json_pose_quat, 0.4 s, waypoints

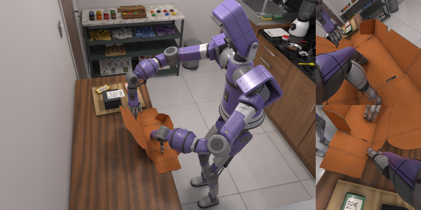R 538 -248 894, -8 -42 -90, 16 89 -43, 30, tips 56 104 74, 25 144 97, 4 154 102, -18 144 97. L 445 68 860, 0 5 -100, -12 99 5, 96, tips 15 12 123, 21 -105 125, 4 -106 125, -13 -107 122. Base. Camera 668 978 2030, -17 -72 -67, -98 20 2
{"right": {"position": [0.538, -0.248, 0.894], "rotation": [0.020, -0.087, -0.972, 0.219], "gripper": 0.030, "thumb": [0.056, 0.104, 0.074], "index": [0.025, 0.144, 0.097], "middle": [0.004, 0.154, 0.102], "ring": [-0.018, 0.144, 0.097]}, "left": {"position": [0.445, 0.068, 0.860], "rotation": [0.003, -0.062, 0.998, 0.023], "gripper": 0.096, "thumb": [0.015, 0.012, 0.123], "index": [0.021, -0.105, 0.125], "middle": [0.004, -0.106, 0.125], "ring": [-0.013, -0.107, 0.122]}, "base": [0.000, 0.000, 0.000]}

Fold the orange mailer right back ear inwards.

{"right": {"position": [0.470, -0.233, 0.907], "rotation": [0.026, -0.103, -0.971, 0.214], "index": [0.028, 0.143, 0.097], "middle": [0.004, 0.154, 0.101]}, "left": {"position": [0.443, 0.071, 0.853], "rotation": [-0.002, -0.061, 0.997, 0.038], "thumb": [0.016, 0.013, 0.123], "index": [0.021, -0.106, 0.124], "middle": [0.004, -0.105, 0.126]}}
